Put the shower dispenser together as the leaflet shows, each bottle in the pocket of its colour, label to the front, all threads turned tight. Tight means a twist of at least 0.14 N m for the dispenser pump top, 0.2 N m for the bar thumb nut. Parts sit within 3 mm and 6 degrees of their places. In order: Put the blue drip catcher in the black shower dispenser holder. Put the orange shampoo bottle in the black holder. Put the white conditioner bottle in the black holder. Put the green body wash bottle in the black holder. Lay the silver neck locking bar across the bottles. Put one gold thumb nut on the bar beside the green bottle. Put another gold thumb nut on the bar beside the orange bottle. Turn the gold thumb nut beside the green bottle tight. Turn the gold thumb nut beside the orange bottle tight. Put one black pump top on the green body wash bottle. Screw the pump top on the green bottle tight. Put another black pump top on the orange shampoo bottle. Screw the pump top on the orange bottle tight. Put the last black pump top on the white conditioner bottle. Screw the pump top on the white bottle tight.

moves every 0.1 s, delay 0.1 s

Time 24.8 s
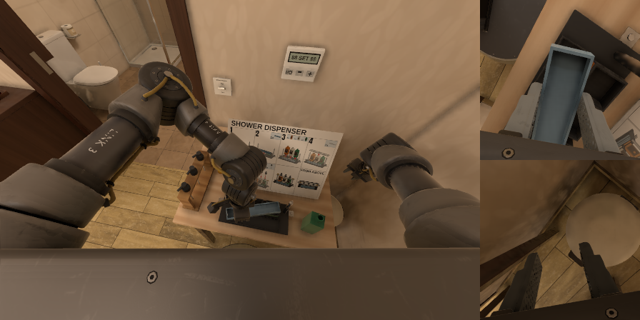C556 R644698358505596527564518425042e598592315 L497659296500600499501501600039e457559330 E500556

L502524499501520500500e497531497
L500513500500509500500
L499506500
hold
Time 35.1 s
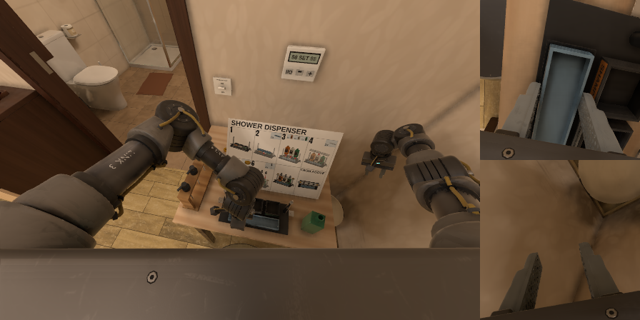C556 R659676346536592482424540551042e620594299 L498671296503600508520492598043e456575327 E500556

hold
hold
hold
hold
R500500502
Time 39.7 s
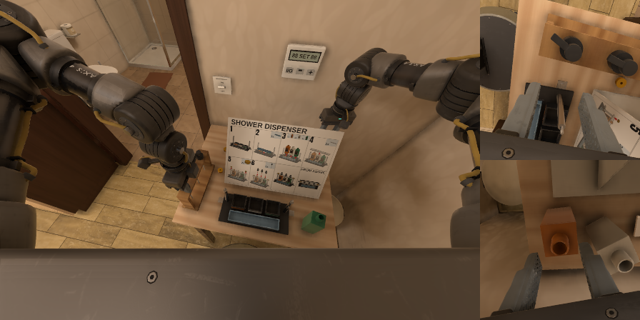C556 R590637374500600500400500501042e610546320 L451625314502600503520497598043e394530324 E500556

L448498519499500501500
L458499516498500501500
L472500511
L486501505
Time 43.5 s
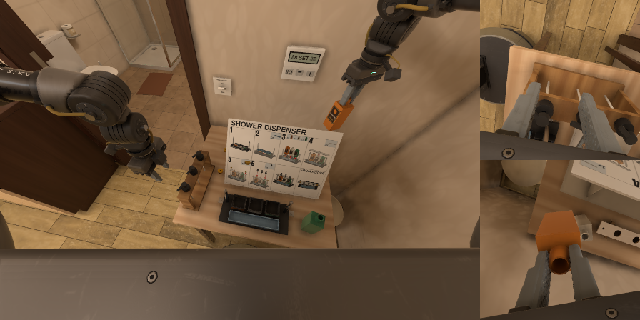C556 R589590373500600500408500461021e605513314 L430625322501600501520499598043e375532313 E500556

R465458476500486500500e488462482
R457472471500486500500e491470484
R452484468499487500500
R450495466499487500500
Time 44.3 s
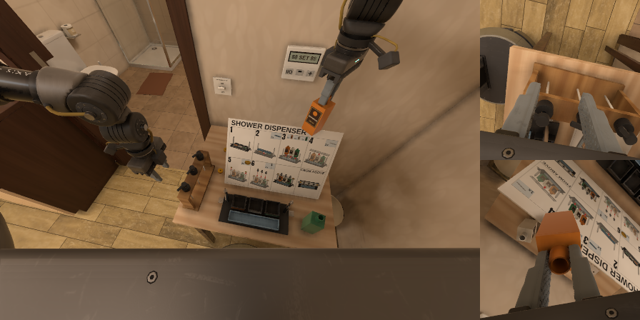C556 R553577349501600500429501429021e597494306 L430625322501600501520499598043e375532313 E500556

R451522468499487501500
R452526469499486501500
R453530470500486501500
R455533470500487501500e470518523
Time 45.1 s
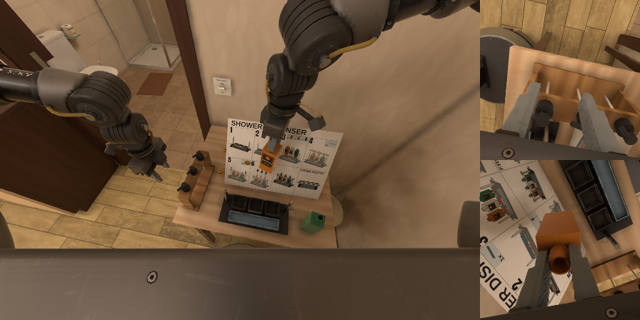C556 R519599327501600500457501410021e577502319 L430626322501600501520499598043e375532313 E500556

R463542475499487501500
R465545476500486500500
R467547478500486500500e453533511
R471550480500487500500e455537509
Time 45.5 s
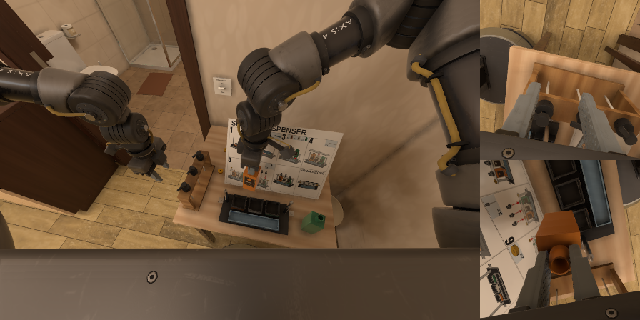C556 R505616317501600500474500403021e559514326 L430625321501600501520499598043e375532313 E500556

R476550483500488501500e463539507
R484542488501490501500
R492530494501493501500
R498515498500496500500
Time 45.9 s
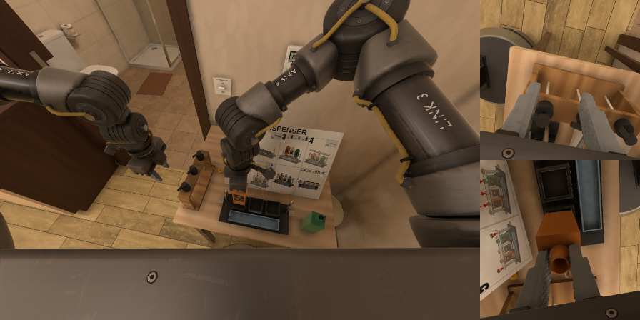C556 R497634312500600500489500401021e544528329 L431625321501600501520499598043e376532313 E500556

hold
R500500500500500500500
hold
hold
R500504500
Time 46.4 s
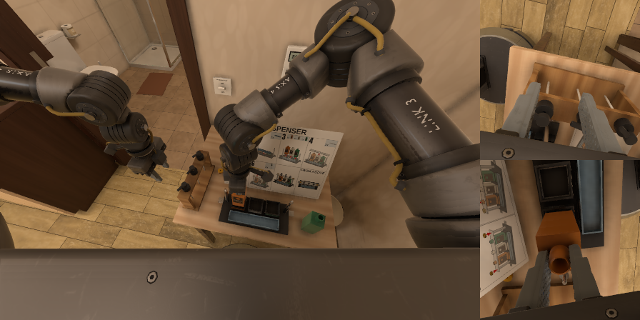C556 R496637311500600500491500400021e542531330 L430625322501600501520499598043e375532313 E500556

R500508500500499500500
R500509500
R500508500
R500511500
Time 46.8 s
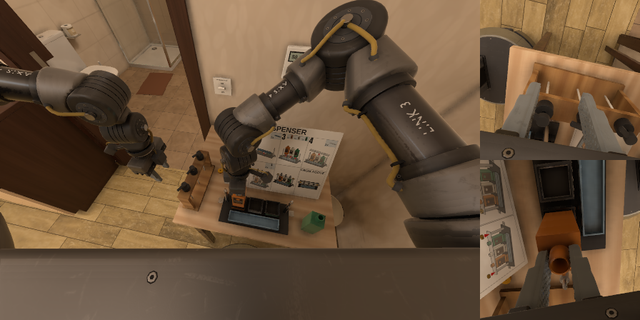C556 R496640311500600500492500400021e542534330 L430625321501600501520499598043e375532313 E500556

R500513500
R500512500
R500509500
R500505499
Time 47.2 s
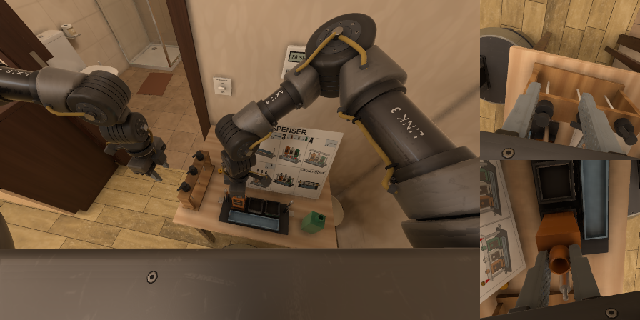C556 R496644311500600500492500400021e541537330 L430625322501600501520499598043e375532313 E500556

hold
hold
hold
R500500500500500500515
hold
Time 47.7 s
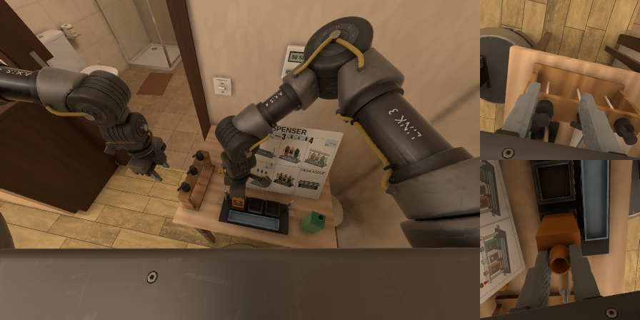C556 R496645311500600500492500400021e541538330 L430625322501600501520499598043e375532313 E500556

hold
hold
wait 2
R501493500
R501484501
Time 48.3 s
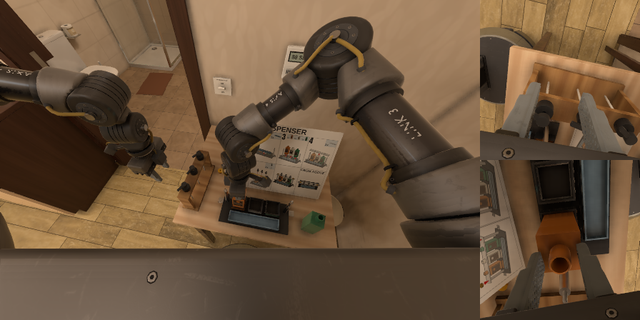C556 R496645311500600500492500400036e541539330 L430625322501600501520499598043e375532313 E500556

R505469505
R511458510500500500506
R520453518
R526455524e538460494
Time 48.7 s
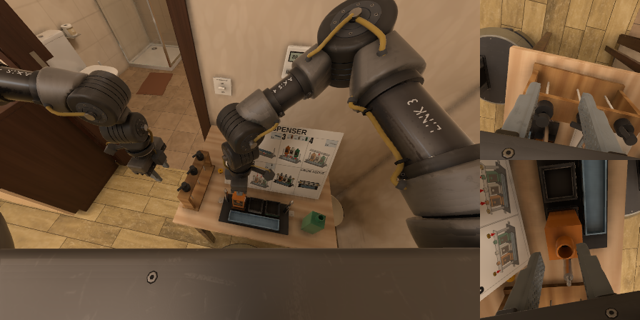C556 R498634313500600500492500400036e545530330 L430625322501600501520499598043e375532313 E500556

R531458530e543463492
R533461532e543468490
R535465533e544475490
R536468534e541478489
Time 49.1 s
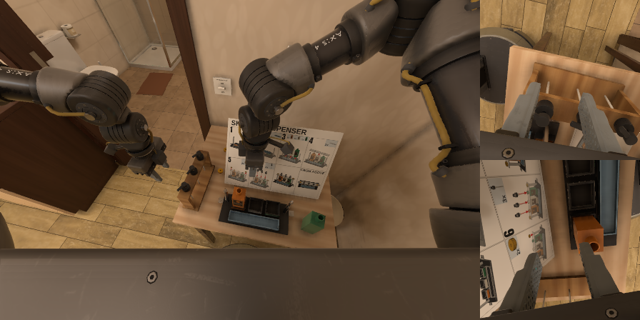C556 R510616325500600500492500400042e565513326 L430625322501600501520499598043e375532313 E500556

R538472536e538482488
R539475538e534485488
R541479539e531490489
R541483540e526493491
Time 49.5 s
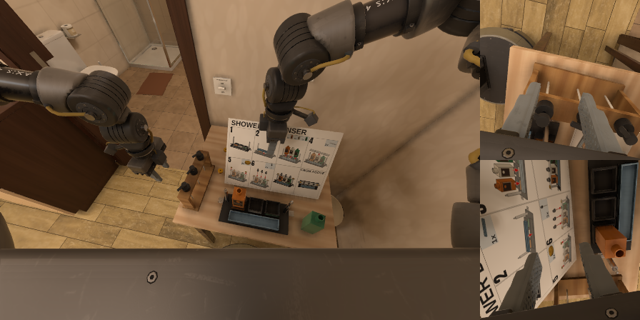C556 R525605340500600500492500400042e580507321 L430625322501600501520499598043e375532313 E500556

R542489540e522497493
R542494541
R543500541
R543505541e513514503
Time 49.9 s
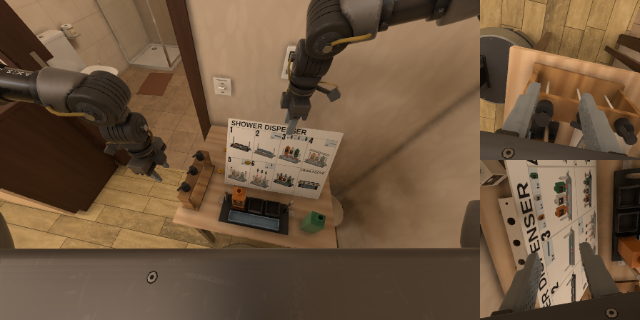C556 R542601355500600500492500400042e587507319 L430625322501600501520499598043e375532313 E500556

R543510541e511520506
R541516540e507524509
R539524538e503530512
R535531534e501534513
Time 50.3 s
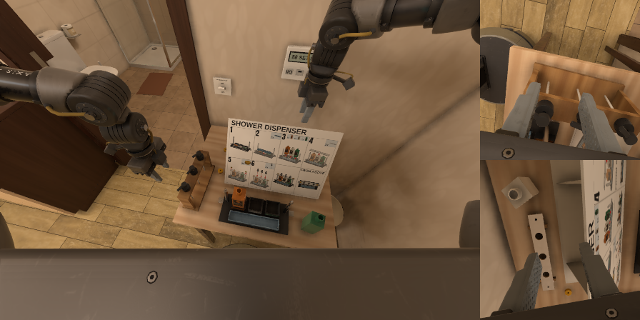C556 R558606371500600499492499400042e590516322 L430625322501600501520499598043e375532313 E500556

R530539530e499540514
R525546525e497542513
R518553518e496546512
R512554512e495547510
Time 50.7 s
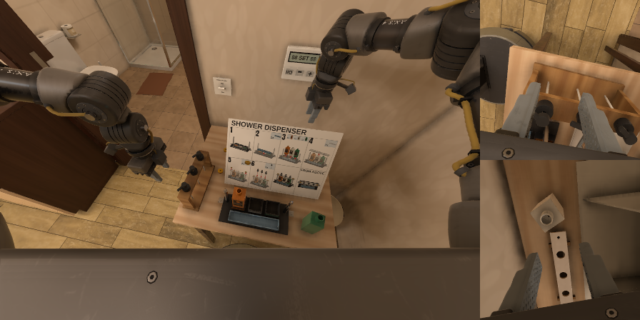C556 R569619381500600499492499400042e590528326 L430625322501600501520499598043e375532313 E500556

R506545506
R502531502
R499516500
hold
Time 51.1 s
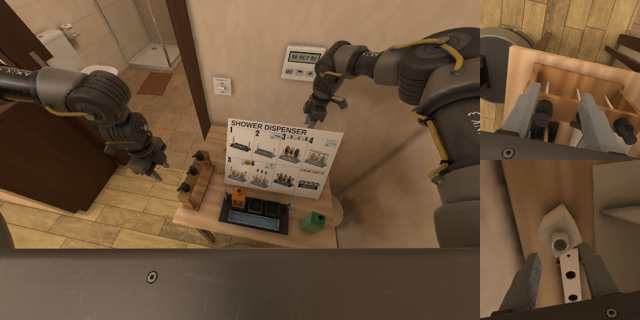C556 R572637384500600500492500400042e588543329 L430625321501600501520499598043e375532313 E500556

hold
hold
hold
R500507500
R500513500
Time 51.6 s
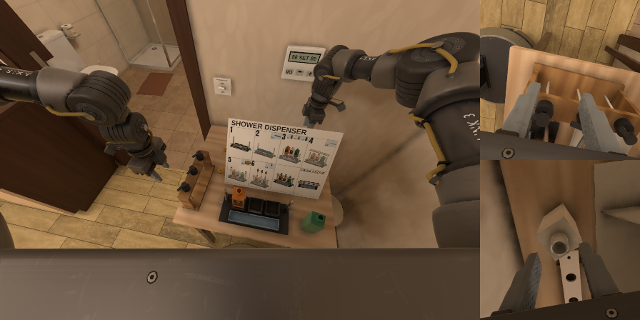C556 R572637384500600500492500400042e588543329 L430625321501600501520499598043e375532313 E500556

R500521500
R499522501
R499519500
R500510500
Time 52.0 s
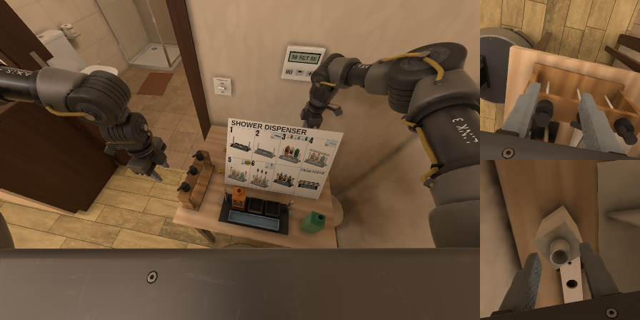C556 R572645384500600500492500400042e587549330 L430625322501600501520499598043e375532313 E500556

hold
hold
hold
R500500500500500500460
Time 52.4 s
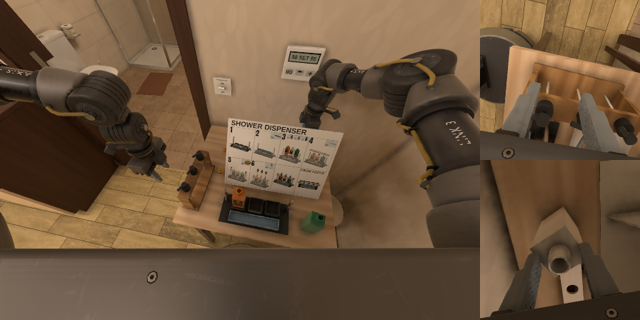C556 R572647384500600500492500400042e587550330 L430625322501600501520499598043e375532313 E500556

R500500500500500500460
R500500500500500500460
R500500500500500500462
hold
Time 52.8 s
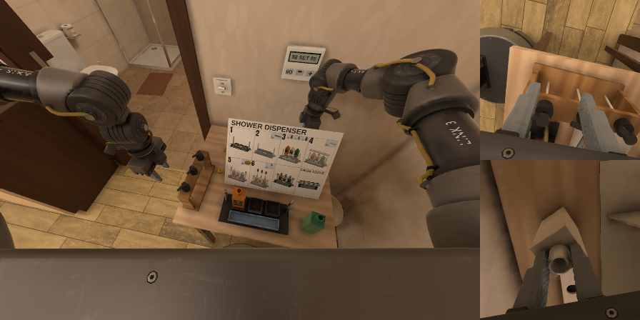C556 R572647384500600500492500400021e587550330 L430625322501600501520499598043e375532313 E500556

hold
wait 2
R500492500
R500482500500498500500
R500464500500495500500
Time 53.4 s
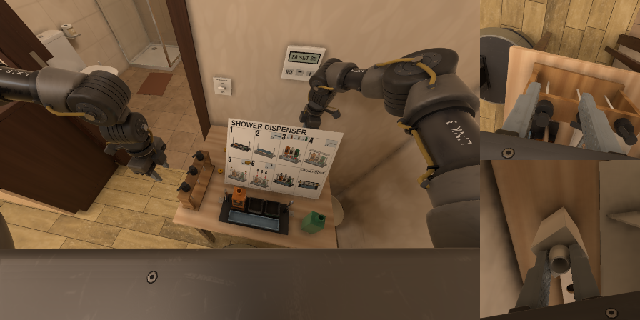C556 R572645384500600500492500400021e587549330 L430625321501600501520499598043e375532313 E500556

R500450499500493500500
R499440499500491500500
R499438499499490500500
R500438500499490500500
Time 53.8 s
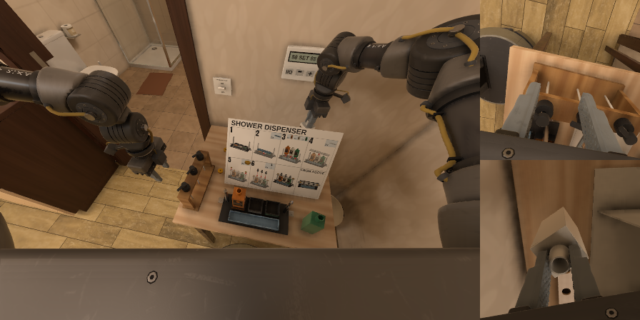C556 R572623384500600500504500400021e589533328 L430625322501600501520499598043e375532313 E500556

R500437500499490500500
R499437499500490500500
R497437496500489500500
R493440490500489500500
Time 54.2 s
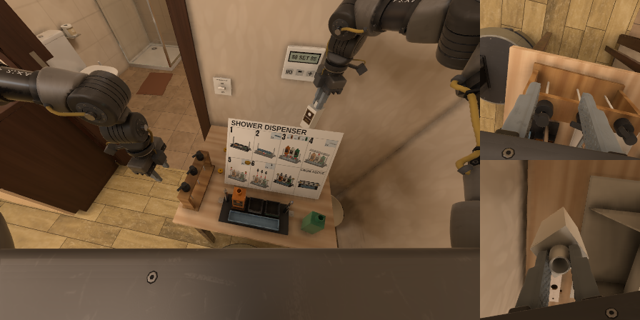C556 R572602384500600500516500401021e587521325 L430625321501600501520499598043e375532313 E500556

R487443483500490500500e493456482
R480450473500490500500e498456479
R474458465499490500500e502457474
R468471457499490500500e507466475
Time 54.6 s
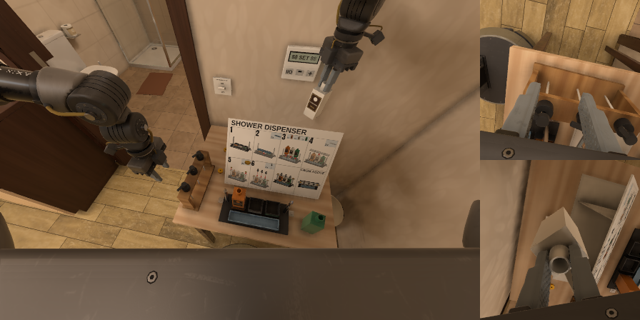C556 R566581377500600500530500405021e586504318 L430625321501600501520499598043e375532313 E500556

R465483453499490500500
R463495451500490500500
R463502451500490500500
R463510451499490501500
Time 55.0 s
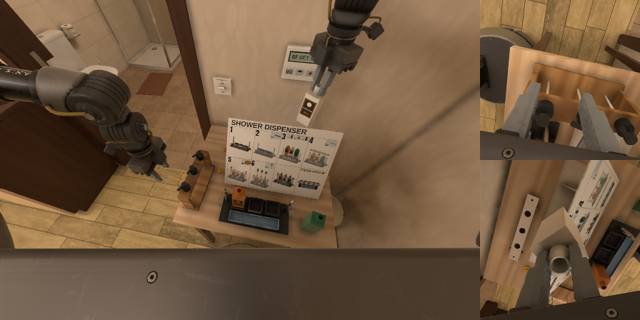C556 R551574357501600501544500410021e590493309 L430625322501600501520499598043e375532313 E500556

R463516452499490501500
R464522454499490501500
R465527455499490500500
R466532456499489500500
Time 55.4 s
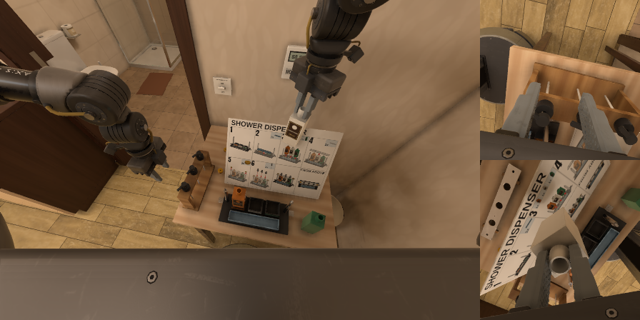C556 R539581341501600500555500416021e590493309 L430625322501600501520499598043e375532313 E500556

R467536458499489501500
R469539461500490501500
R471542463500490501500
R474545466500490500500
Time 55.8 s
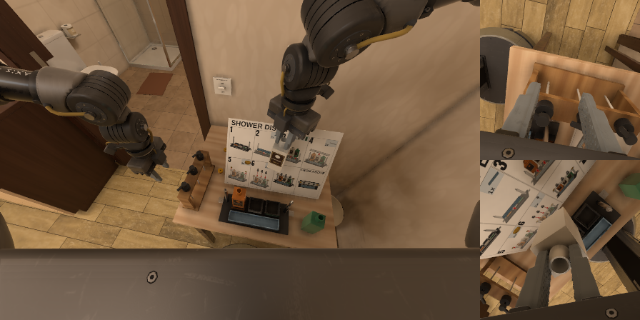C556 R525597323501600501567500426021e580501318 L430625322501600501520499598043e375532313 E500556

R476548468499490501500
R479551472499490500500
R482554476500490500500
R486556481500489500500e465545519
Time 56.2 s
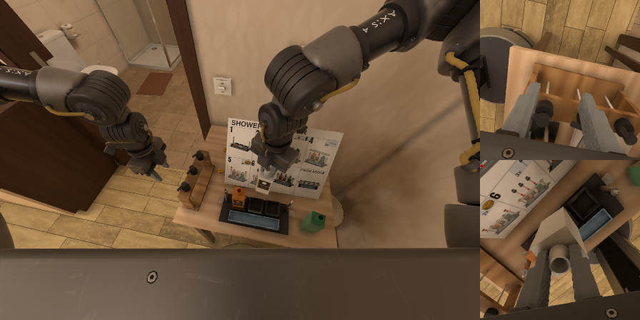C556 R517614313501600500576499435021e570511325 L430625322501600501520499598043e375532313 E500556

R490555486500490501500e473546515
R494545491500492501500
R498532495500495500500
R499516499
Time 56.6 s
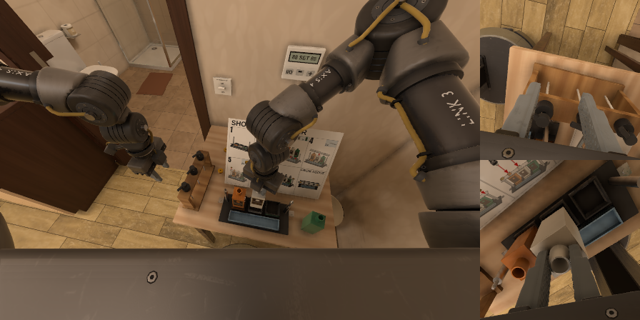C556 R513635308500600500583499445021e557531331 L430625321501600501520499598043e375532313 E500556

R500506500500499500500
hold
hold
hold
R500503500
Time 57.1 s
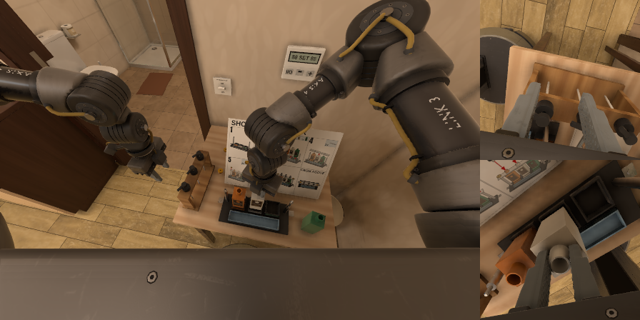C556 R513637308500600500584500446021e557532332 L430625322501600501520499598043e375532313 E500556

R500507500
R500509500
R500509500
R500511500
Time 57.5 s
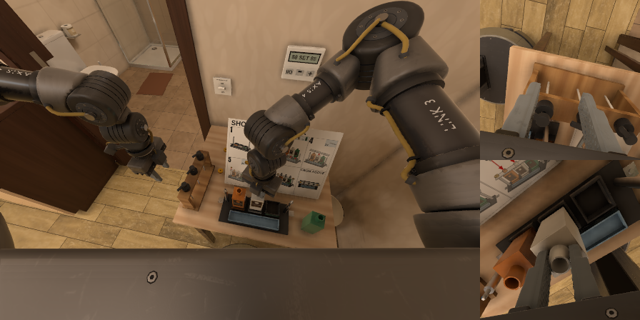C556 R513639308501600500584499446021e556535332 L430625322501600501520499598043e375532313 E500556

R500513500
R500512500
R500508500
R500505500
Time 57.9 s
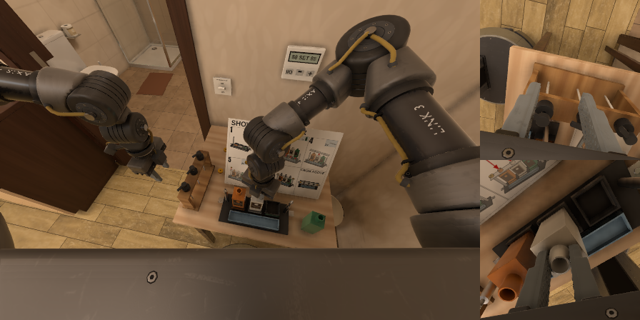C556 R513644308500600500584499446021e556540333 L430625322501600501520499598043e375532313 E500556

hold
hold
hold
R500501500500500500515
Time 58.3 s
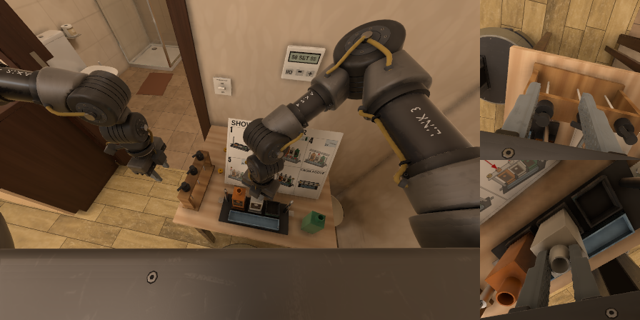C556 R513645308500600500584500446021e556540333 L430625322501600501520499598043e375532313 E500556

hold
hold
hold
hold
hold
